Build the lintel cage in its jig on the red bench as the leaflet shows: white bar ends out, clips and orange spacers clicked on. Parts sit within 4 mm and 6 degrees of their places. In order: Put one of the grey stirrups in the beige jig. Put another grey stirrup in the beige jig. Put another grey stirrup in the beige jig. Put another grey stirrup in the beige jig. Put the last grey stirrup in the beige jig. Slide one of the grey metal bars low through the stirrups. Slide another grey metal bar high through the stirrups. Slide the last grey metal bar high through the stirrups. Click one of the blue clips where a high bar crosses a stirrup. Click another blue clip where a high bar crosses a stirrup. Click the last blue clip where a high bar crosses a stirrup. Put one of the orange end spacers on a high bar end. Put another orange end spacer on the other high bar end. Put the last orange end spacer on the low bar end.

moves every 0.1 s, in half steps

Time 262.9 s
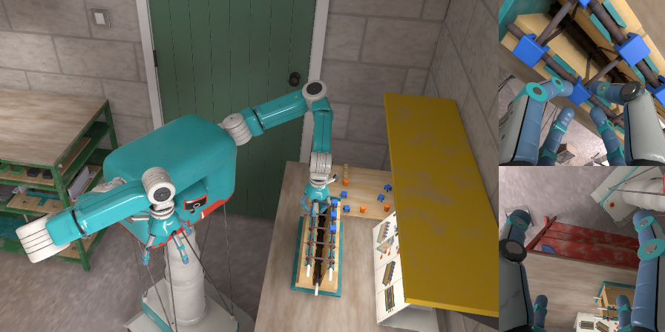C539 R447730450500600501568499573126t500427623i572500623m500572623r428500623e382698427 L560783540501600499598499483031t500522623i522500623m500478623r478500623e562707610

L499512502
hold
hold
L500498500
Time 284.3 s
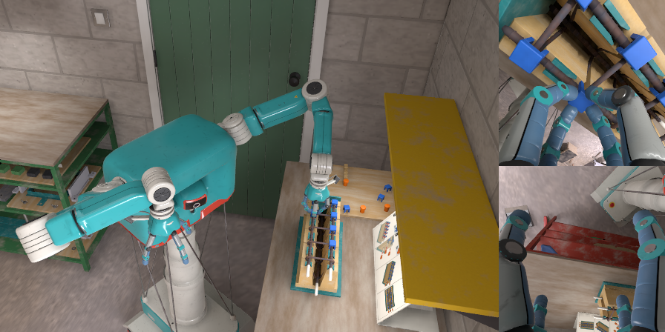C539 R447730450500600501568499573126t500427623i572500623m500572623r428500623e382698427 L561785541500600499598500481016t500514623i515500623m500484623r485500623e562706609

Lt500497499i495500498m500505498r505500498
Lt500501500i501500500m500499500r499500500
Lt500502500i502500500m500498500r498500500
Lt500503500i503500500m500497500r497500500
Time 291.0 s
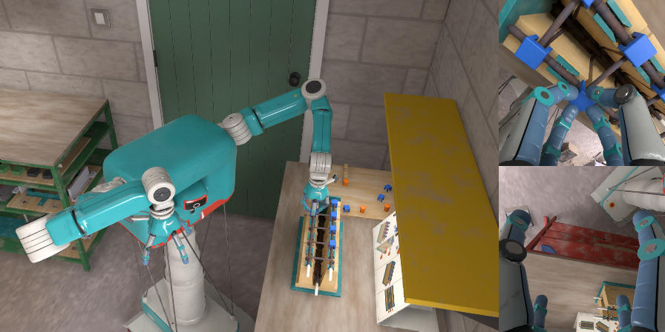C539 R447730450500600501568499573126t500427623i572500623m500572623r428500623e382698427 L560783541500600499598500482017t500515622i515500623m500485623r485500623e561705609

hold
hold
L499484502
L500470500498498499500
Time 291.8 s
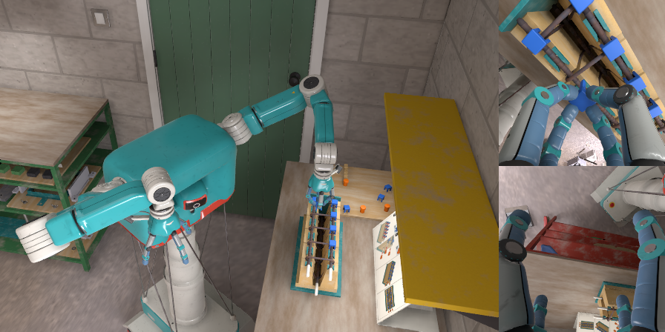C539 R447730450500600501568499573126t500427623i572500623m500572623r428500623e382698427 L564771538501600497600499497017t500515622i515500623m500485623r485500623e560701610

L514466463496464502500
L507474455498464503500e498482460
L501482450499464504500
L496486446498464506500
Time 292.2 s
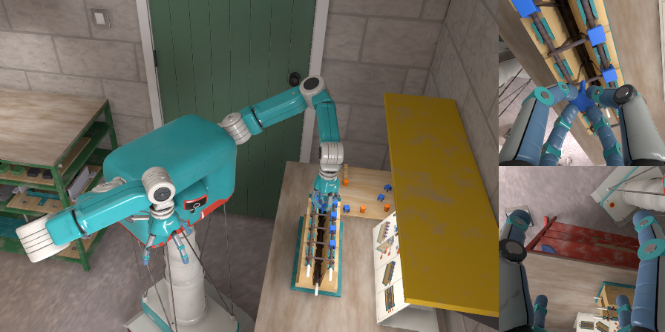C539 R447730450500600501568499573126t500427623i572500623m500572623r428500623e382698427 L566766528500600495597501524017t500515622i515500623m500485623r485500623e559698601

L494488445498464506500
L497488445498464506500
L496488444498464506500
L494488445498464506500
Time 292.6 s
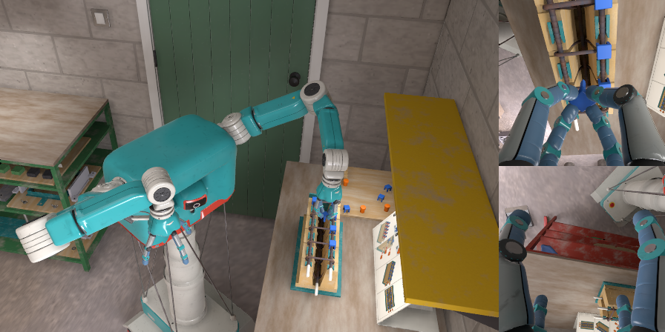C539 R447730450500600501568499573126t500427623i572500623m500572623r428500623e382698427 L565764515497600493586506550017t500515622i515500623m500485623r485500623e559697590

L496490446498464506500
L496492449498464506500
L498496450499464504500
L500500452502464504500
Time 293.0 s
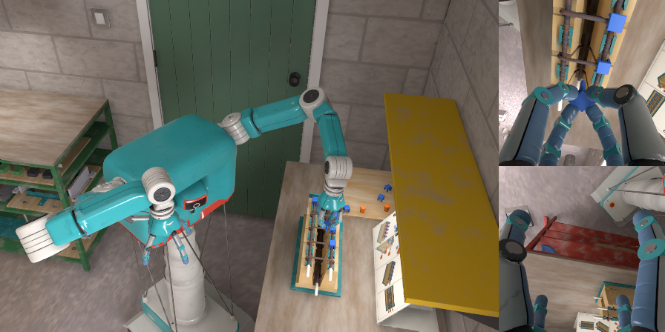C539 R447730450500600501568499573126t500427623i572500623m500572623r428500623e382698427 L564762503494599491569510572017t500515622i515500623m500485623r485500623e557698579

L501508456503464502500
L505514461503464500500
L507520465504464498500
L509526466506464499500
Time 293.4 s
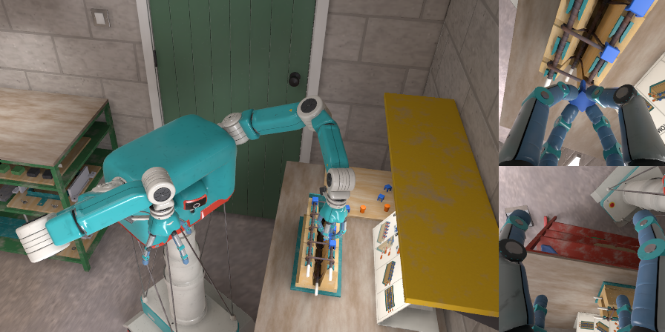C539 R447730450500600501568499573126t500427623i572500623m500572623r428500623e382698427 L565766494496600493545508589017t500515622i515500623m500485623r485500623e555700568

L510534470507466498500
L514538475509468495500
L511532483508472496500
L507524488505480496500
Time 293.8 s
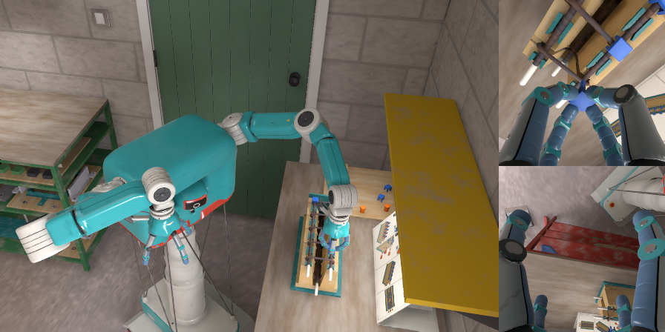C539 R447730450500600501568499573126t500427623i572500623m500572623r428500623e382698427 L568774488499600499523502597017t500515622i515500623m500485623r485500623e552705558

L504512495502490497500
hold
hold
L499504502
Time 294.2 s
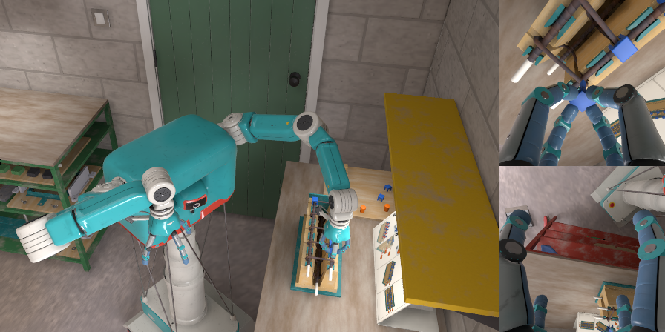C539 R447730450500600501568499573126t500427623i572500623m500572623r428500623e382698427 L569776487500600500518500598017t500515622i515500623m500485623r485500623e551706556

L499516502499500502500
L499526502
L499530502496500502500
L498526503
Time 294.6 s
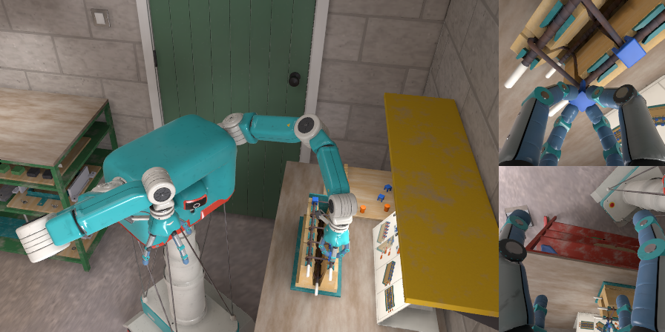C539 R447730450500600501568499573126t500427623i572500623m500572623r428500623e382698427 L569782487499600498518502598017t500515622i515500623m500485623r485500623e553709556

L499518502499498502500
L499508502
Lt500491495i484500491m500515492r516500492
Lt500497499i494500498m500505498r506500498
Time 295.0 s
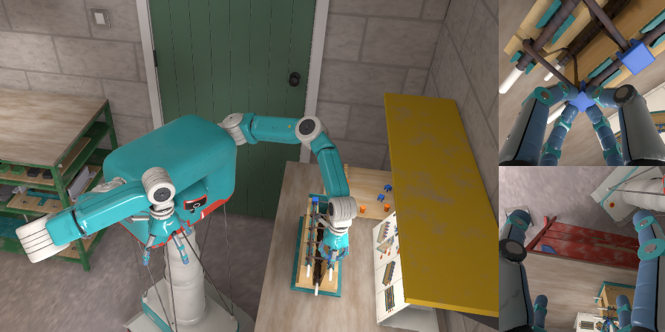C539 R447730450500600501568499573126t500427623i572500623m500572623r428500623e382698427 L569784487498600498517503598017t500515622i515500623m500485623r485500623e553710556

Lt500501500i501500500m500499500r499500500
Lt500502500i502500500m500498500r498500500
Lt500503500i503500500m500497500r497500500
Lt500504500i504500500m500496500r496500500
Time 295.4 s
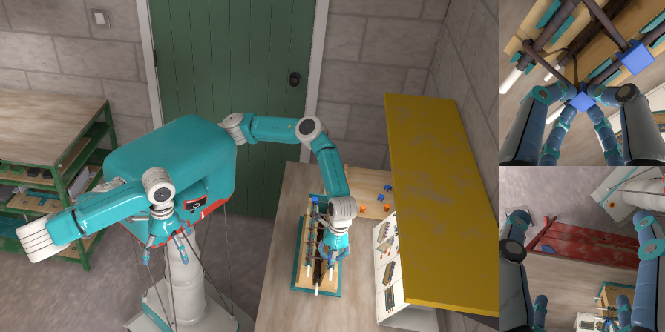C539 R447730450500600501568499573126t500427623i572500623m500572623r428500623e382698427 L569784487498600498517503598022t500518623i517500624m500483623r482500623e553710556

Lt500506500i507500500m500493500r494500500
Lt500504500i508500500m500495500
Li507500500
Li505500500
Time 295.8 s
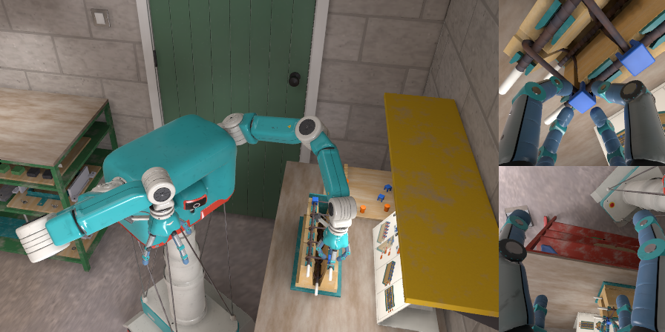C539 R447730450500600501568499573126t500427623i572500623m500572623r428500623e382698427 L569785487498600498517502598032t500523623i524500623m500477623r477500623e553710556

L500494500i501500500
L500486500502500497500i499500500
L497478500504500495500i498500500
L497482500
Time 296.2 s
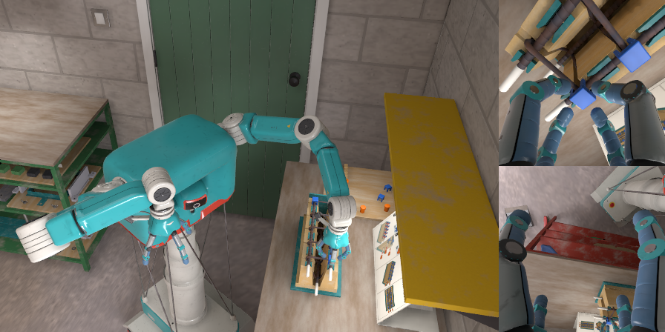C539 R447730450500600501568499573126t500427623i572500623m500572623r428500623e382698427 L569782487500600499517501599033t500523623i524500623m500477623r476500623e552709556

L499492502501500498500
hold
Lt500497500i496500500m500505500r505500500
Lt500489500i489500500m500511500r511500500
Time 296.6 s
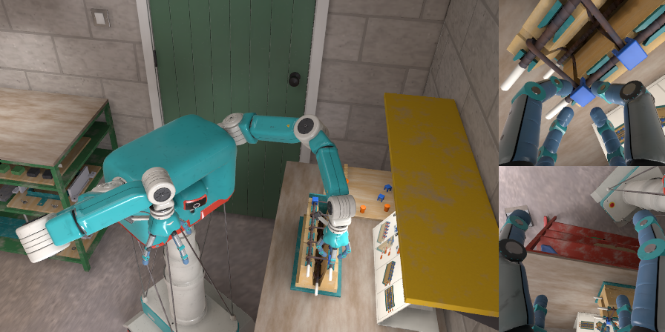C539 R447730450500600501568499573126t500427623i572500623m500572623r428500623e382698427 L569782487500600500517500599029t500521623i522500623m500479624r478500624e552709555

Lt500497499i494500498m500506498r506500498
Lt500498500i497500499m500503499r503500499
Lt500498500i498500499m500502499r502500499
Lt500493498i492500497m500509497r509500497
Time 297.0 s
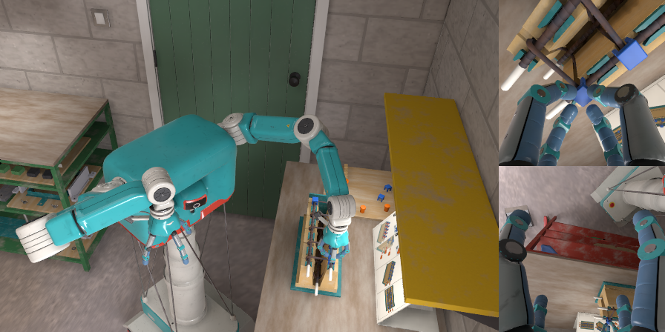C539 R447730450500600501568499573126t500427623i572500623m500572623r428500623e382698427 L569782487500600500517500599018t500516623i516500622m500485622r484500622e552709555

Lt500498500i499500501m500502501r502500501
Lt500498500i498500501m500501501r502500501
Li501500500m500500501r500500501
Lt500494497i491500496m500509495r509500495
Lt500499500i498500500m500502499r502500499
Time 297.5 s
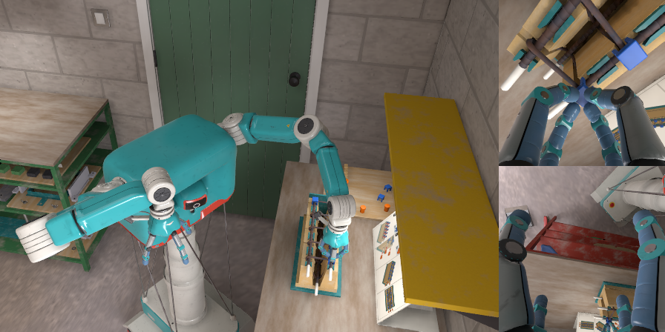C539 R447730450500600501568499573126t500427623i572500623m500572623r428500623e382698427 L569782487500600500517500599009t500512622i512500621m500490622r489500622e552709555

Lt500496498i493500497m500507496r508500496
Lt500493496i489500493m500512493r512500493
Lt500501501i501500501m500499501r499500501
L499498502t500502501i502500501m500499501r498500501
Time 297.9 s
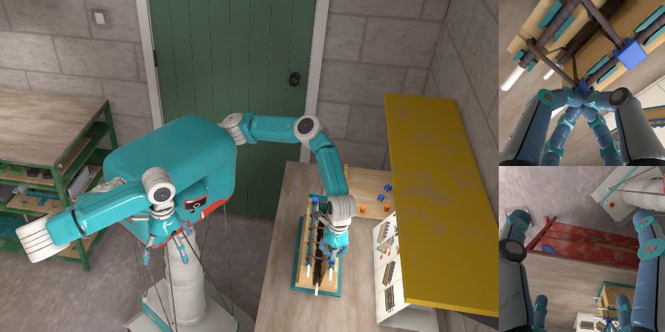C539 R447730450500600501568499573126t500427623i572500623m500572623r428500623e382698427 L569782487500600500517500599002t500509620i507500620m500493620r493500620e552709555

L499504502t500504503i505500504m500495503r495500503
L499512502t500499499i498500499m500503499r503500499
L499518502t500493497i490500495m500510495r511500495
L500524503t500488493i484500490m500517490r517500490
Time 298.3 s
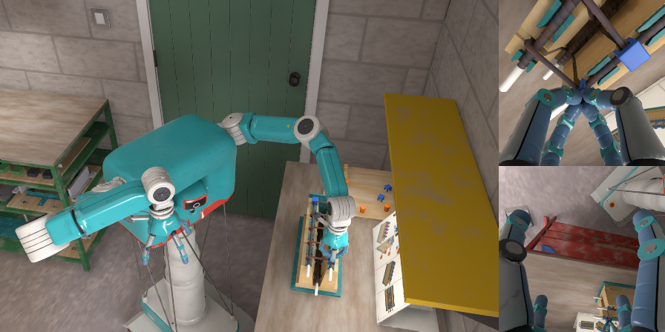C539 R446730450500600501568499573126t500427623i572500623m500572623r428500623e382698427 L569783487501600499517501599005t500510622i508500620m500492621r493500621e552709555

L500524503m500515491
Li488500493m500514492r513500492
hold
hold
L498504499t500492496i491500494m500512493r510500493
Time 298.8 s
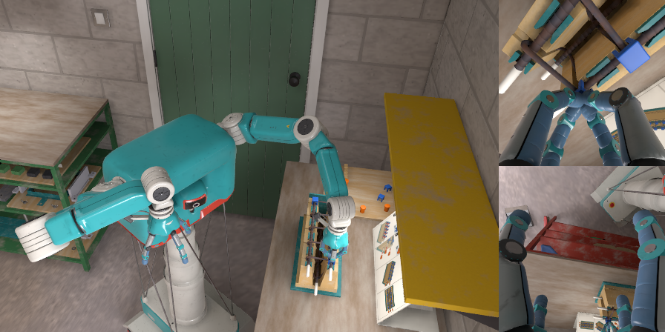C539 R446730450500600501568499573126t500427623i572500623m500572623r428500623e382698427 L569784487501600499517501599002t500509621i506500620m500493620r495500620e553710555

L498492499t500498499i499500499m500503498r502500498
L497490500t500510502i513500503m500489503r487500503
L497490500t500514502i516500503m500484503r483500503
Lt500512502
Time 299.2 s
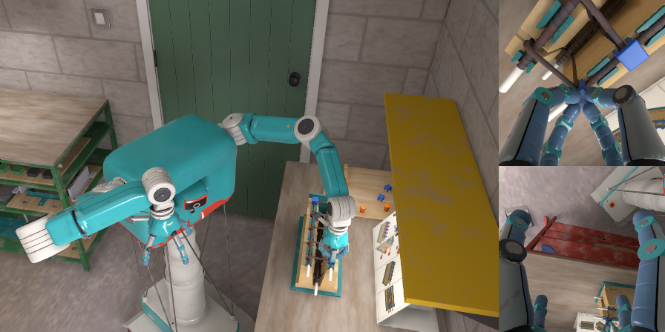C539 R447730450500600501568499573126t500427623i572500623m500572623r428500623e382698427 L569783487500600500517500599018t500517622i514500622m500486622r486500622e552709555

hold
Li504500501
Lm500499500
L499504502
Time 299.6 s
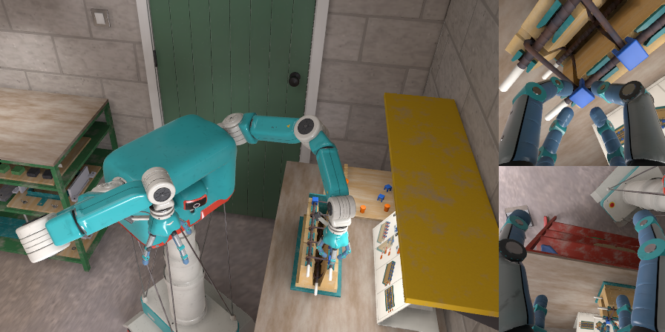C539 R447730450500600501568499573126t500427623i572500623m500572623r428500623e382698427 L569782487500600500517500599032t500523623i522500623m500477623r478500623e552709555

L499512502
hold
L499500502
hold
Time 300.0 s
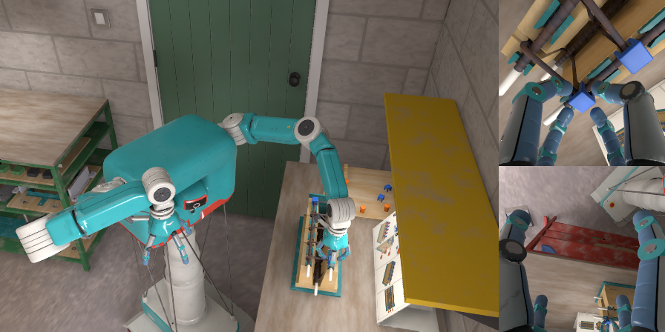C539 R447730450500600501568499573126t500427623i572500623m500572623r428500623e382698427 L569784487500600500517500599032t500523623i523500623m500477623r477500623e552710555

hold
L500498500
L501498498t500495500i495500500m500504500r504500500
Lm500505500r505500500
Lt500495500i495500500m500505500
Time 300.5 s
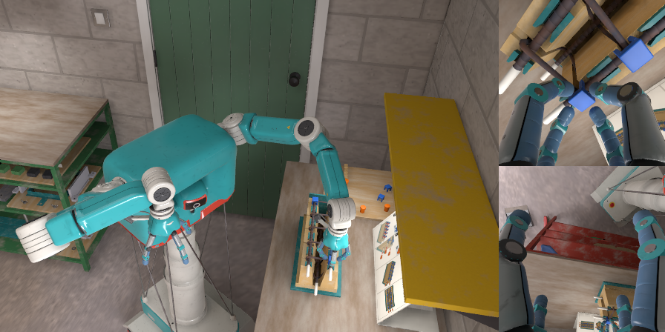C539 R447730450500600501568499573126t500427623i572500623m500572623r428500623e382698427 L569785487500600500517500599026t500519623i520500623m500480623r480500623e552710555

Lt500495500i494500500m500505500r505500500
Lt500495500i495500500m500505500r505500500
Li494500500m500505500r505500500
Lt500496498i495500498m500505498r504500498
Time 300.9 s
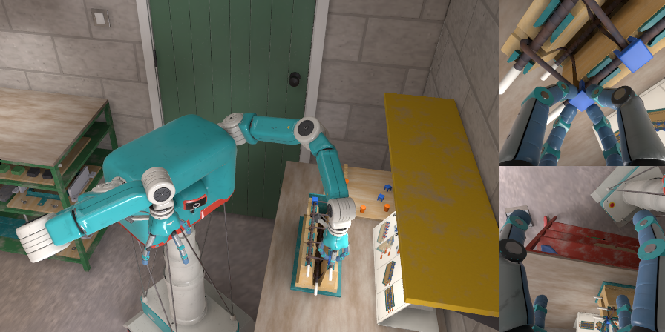C539 R447730450500600501568499573126t500427623i572500623m500572623r428500623e382698427 L569784487500600500517500599019t500516624i516500624m500483624r483500624e552710555

Lt500491495i488500493m500512493r512500493
Lt500487492i481500489m500519489r518500489
Lt500486492i480500488m500520488r519500489
Li481500489m500519489
L499494502r518500490
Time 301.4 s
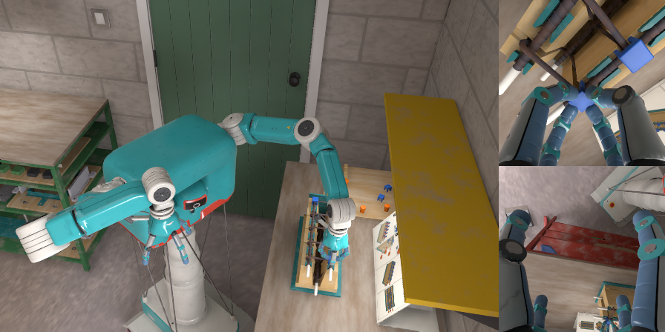C539 R447730450500600501568499573126t500427623i572500623m500572623r428500623e382698427 L569785487500600500517500599017t500514623i515500623m500485623r485500622e552710555

L499492502
L499490502
L497488500
L498488499
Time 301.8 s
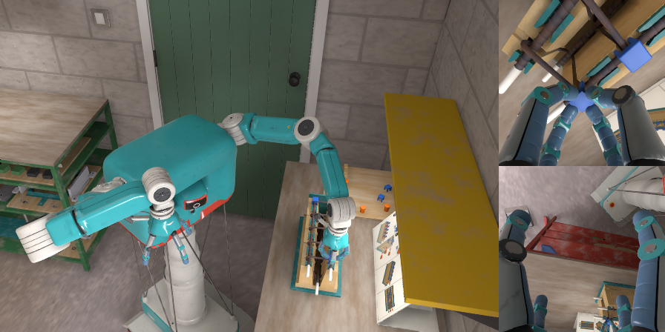C539 R447730450500600501568499573126t500427623i572500623m500572623r428500623e382698427 L569784487500600500517500599017t500514623i515500623m500485623r485500622e552710555

L500492500
hold
L499496502500500500500
Lt500490495i485500492m500514493r514500493
L499502502t500497499i495500498m500505498r505500498
L499508502t500501500i501500500m500499500r499500500
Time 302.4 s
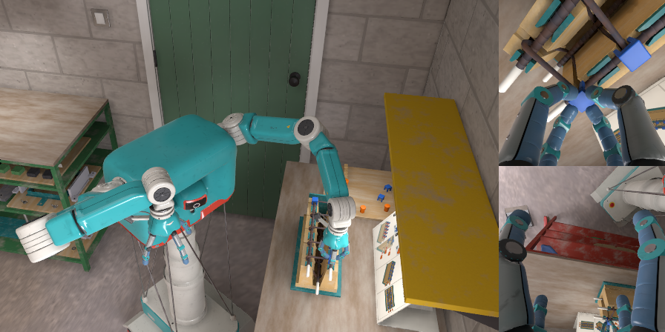C539 R447730450500600501568499573126t500427623i572500623m500572623r428500623e382698427 L569784487500600500517500599017t500515623i515500623m500484623r484500623e552710555

L499508502t500502500i502500500m500498500r498500500
L499498502t500503500i503500500m500497500r497500500
L499482502t500504500i504500500m500496500r496500500
L499462504500502500500t500506500i508500500m500494500r493500500
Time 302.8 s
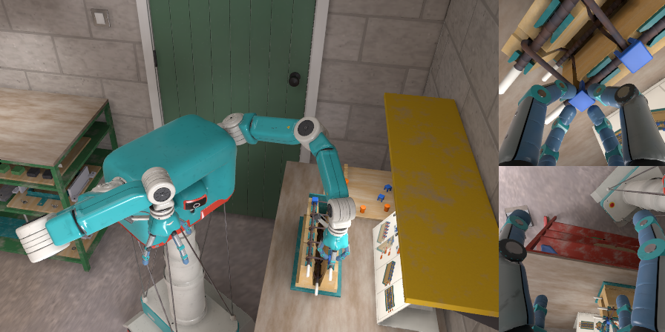C539 R447730450500600501568499573126t500427623i572500623m500572623r428500623e382698427 L569783487500600500517500599024t500519623i518500623m500481623r481500623e552710555

L505454516501508498500i506500500r495500500
L511460534503514500500i504500500
L522468557504522498500e512468547
L528476575505530496500t500501500
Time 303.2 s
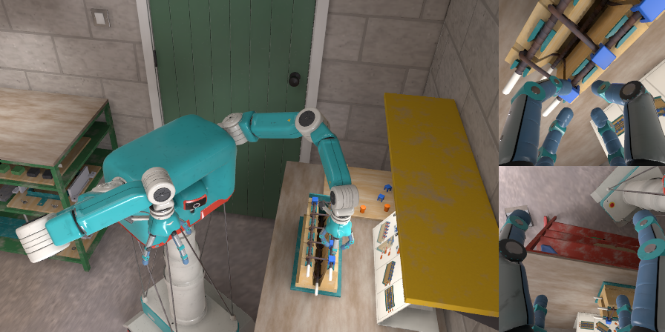C539 R447730450500600501568499573126t500427623i572500623m500572623r428500623e382698427 L572775494501600502528498596033t500523623i524500623m500477623r476500623e554704562

L531480584506534495500
L533480589506534495500
L534478590505534496500
L535478593504536498500
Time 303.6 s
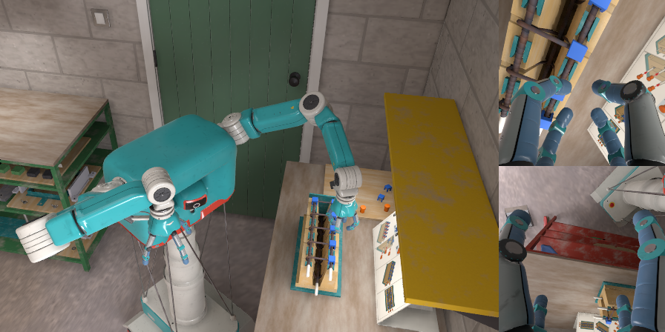C539 R447730450500600501568499573126t500427623i572500623m500572623r428500623e382698427 L580771513506600505551493585034t500524623i524500623m500476623r476500623e558699578

L534476597502536501500
L534472597498534503500
L534472597494532505500
L534474597492532507500
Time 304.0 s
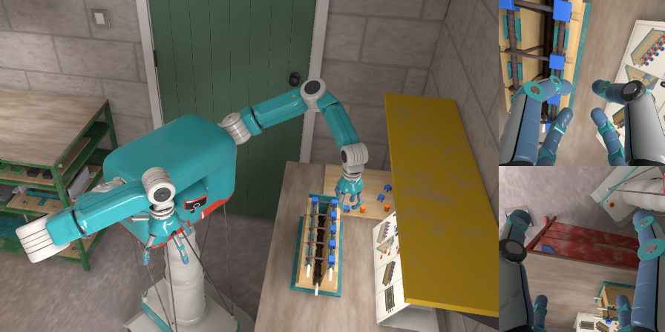C539 R447730450500600501568499573126t500427623i572500623m500572623r428500623e382698427 L588766535505600501572496569034t500524623i524500623m500476623r476500623e559698601

L532486593494534508500
L530502592495534506500
L526522584498534506500
L524542577500536503500e493520548
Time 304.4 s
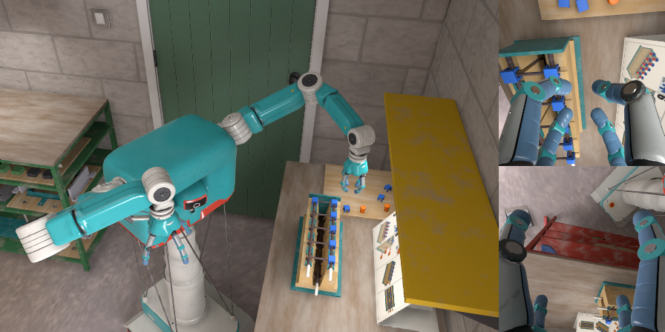C539 R447730450500600501568499573126t500427623i572500623m500572623r428500623e382698427 L594767554499600497588502548034t500524623i524500623m500476623r476500623e558703618

L522564570502536501500
L517576563503534500500
L515582562504534498500
L515582559502534497500
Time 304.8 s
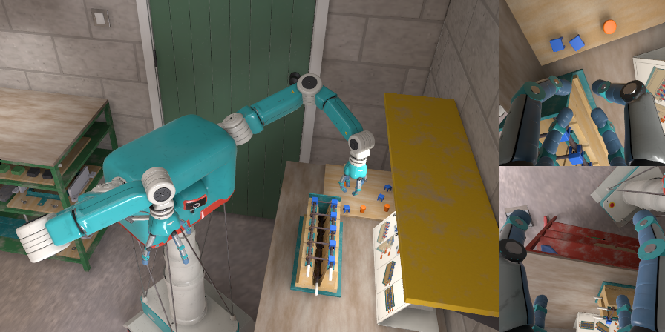C539 R447730450500600501568499573126t500427623i572500623m500572623r428500623e382698427 L599783569499600499597501523034t500524623i524500623m500476623r476500623e558709626

L512580547501526498500
L508572532501518498500
L504554518501510498500
L499532507
